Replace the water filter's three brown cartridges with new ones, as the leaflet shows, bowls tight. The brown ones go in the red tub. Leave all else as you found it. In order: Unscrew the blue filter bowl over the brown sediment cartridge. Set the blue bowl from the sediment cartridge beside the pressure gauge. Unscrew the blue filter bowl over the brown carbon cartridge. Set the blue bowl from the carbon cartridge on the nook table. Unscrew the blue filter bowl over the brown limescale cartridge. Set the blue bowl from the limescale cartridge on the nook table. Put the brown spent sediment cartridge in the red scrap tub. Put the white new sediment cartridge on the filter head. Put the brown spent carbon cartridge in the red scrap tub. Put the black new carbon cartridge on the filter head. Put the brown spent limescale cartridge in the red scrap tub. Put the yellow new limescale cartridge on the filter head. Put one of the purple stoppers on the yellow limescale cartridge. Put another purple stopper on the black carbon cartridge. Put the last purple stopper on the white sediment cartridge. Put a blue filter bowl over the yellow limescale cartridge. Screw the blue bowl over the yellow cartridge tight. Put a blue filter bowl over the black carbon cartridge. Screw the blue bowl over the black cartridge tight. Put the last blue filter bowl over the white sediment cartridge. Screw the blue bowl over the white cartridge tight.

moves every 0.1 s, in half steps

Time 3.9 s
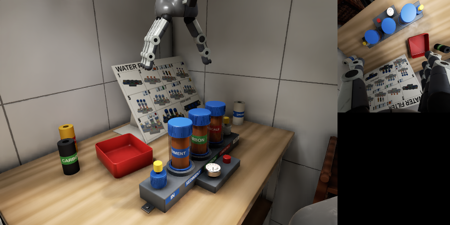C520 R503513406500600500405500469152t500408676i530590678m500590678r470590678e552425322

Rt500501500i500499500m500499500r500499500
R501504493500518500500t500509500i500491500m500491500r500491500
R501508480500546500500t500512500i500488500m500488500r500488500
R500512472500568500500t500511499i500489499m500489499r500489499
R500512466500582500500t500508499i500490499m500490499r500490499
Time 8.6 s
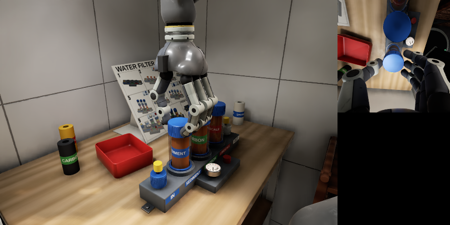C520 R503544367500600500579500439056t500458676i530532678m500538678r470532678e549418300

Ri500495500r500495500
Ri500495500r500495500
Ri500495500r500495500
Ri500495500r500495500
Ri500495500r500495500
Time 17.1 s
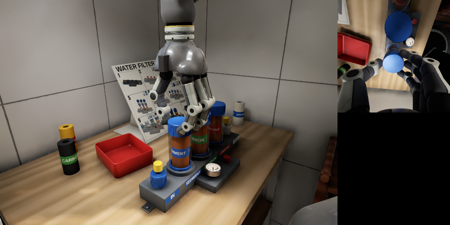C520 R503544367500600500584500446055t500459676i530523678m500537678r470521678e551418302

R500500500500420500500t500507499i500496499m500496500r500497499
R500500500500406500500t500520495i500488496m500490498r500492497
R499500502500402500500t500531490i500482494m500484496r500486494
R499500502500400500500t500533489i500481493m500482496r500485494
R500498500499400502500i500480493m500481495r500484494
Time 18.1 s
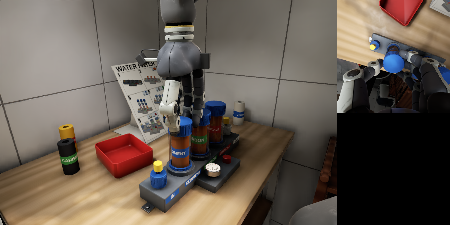C520 R503544367501600501531499595051t500462675i530522678m500536678r470519678e554418304

R498498499499400502500
R498498499497402500500
R497498497498402499500
R498498496500400500500
R498498496499402502500
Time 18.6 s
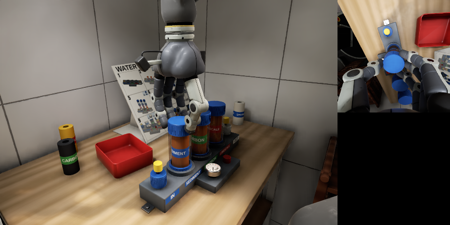C520 R503544368500600501440499580051t500462675i530522678m500536678r470519678e555418305

R498498496498402499500
R498498496498400499500
R500498497498400499500
R501498496498402499500
R501498496498402499500
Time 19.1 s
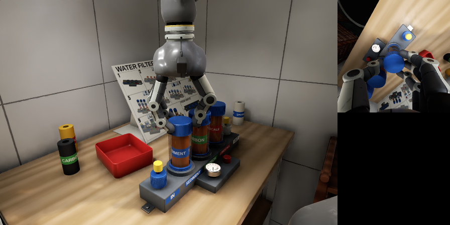C520 R503544368500600500400500496051t500462675i530522678m500536678r470519678e557418306

R501498496498402499500
R501498496500402500500
R501498496500402500500
R503498497500402500500
R503498497500402500500
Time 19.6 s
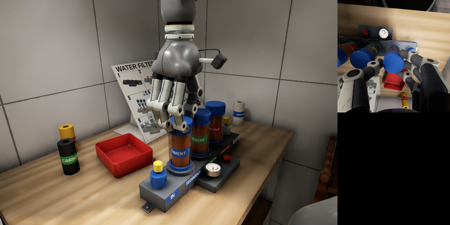C520 R503543368499600500445499416051t500462675i530522678m500536678r470518678e559419308

R503498497501402498500t500529491i500483494m500483496r500486495
R503498497501430498500t500513497i500492498m500492499r500493498
R503498497500468500500t500499500i500501500m500501500r500501500
Rt500499500i500502500m500502500r500502500
Rt500498500i500503500m500503500r500503500
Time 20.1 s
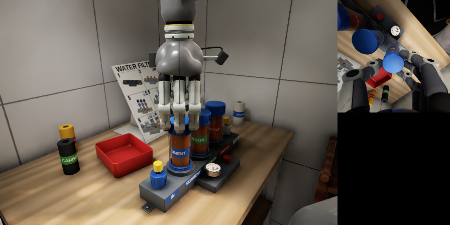C520 R503543367500600500495500400055t500459676i530523678m500537678r470520678e560419308

R503490500500510500500t500498500i500504500m500504500r500504500
R503476500500520500500t500491500i500516500m500509500r500516500
R500474500500546500500t500491500i500517500m500506500r500525499
R500482500498578499500t500495500m500501500r500520500
R499492502498594499500t500501500r500509500
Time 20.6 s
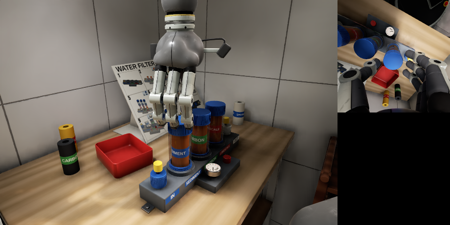C520 R503539367500600499459499409070t500451676i530540678m500544678r470542678e560418305

R499496502501598498500t500504500
R500498500501598498500t500504500
R501500498500598500500r500499500
R502500501500598500500
R500500500500598500500
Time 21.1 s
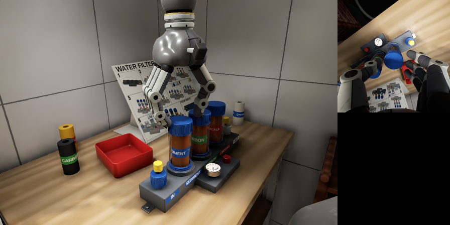C520 R503538367500600500402500480064t500455676i530542678m500542678r470543678e558418304

R498500499500598500500
R500500500500598500500
R502500501500598500500
R500500500500598500500
R500500500500598500500
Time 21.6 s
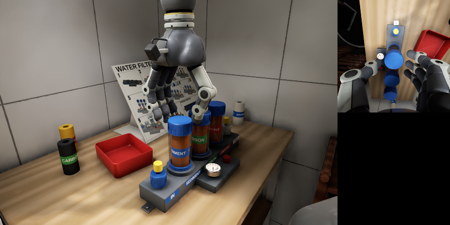C520 R503538367500600500427500568064t500455676i530542678m500542678r470543678e557417303

R500500500500598500500
R500500500500598500500
R501500498500598500500
R501500498500598500500
R500500500500598500500
